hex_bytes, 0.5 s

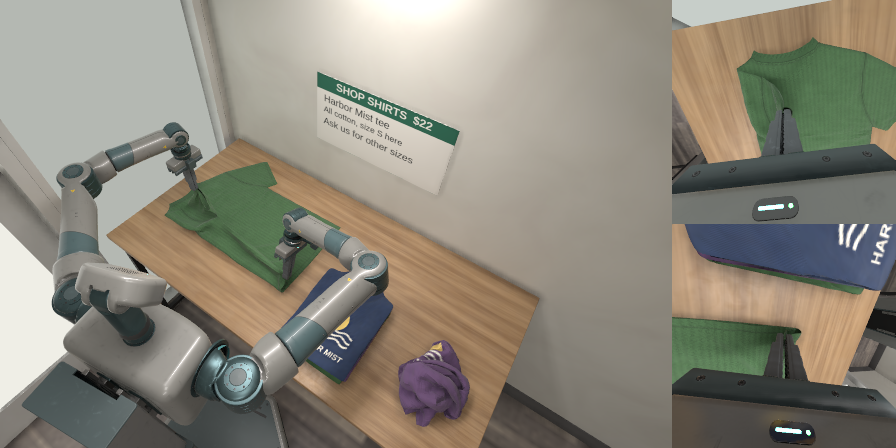R -134 1255 764, -15 96 -22, -55 -27 -79, 5. L -533 1167 1117, 0 100 0, 57 0 82, 2. Base. Camera 1319, 3 78 63, 100 -4 0

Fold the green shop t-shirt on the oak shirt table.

80B74889C7997FC7FFF438079A4A8E800800800FFF800800800
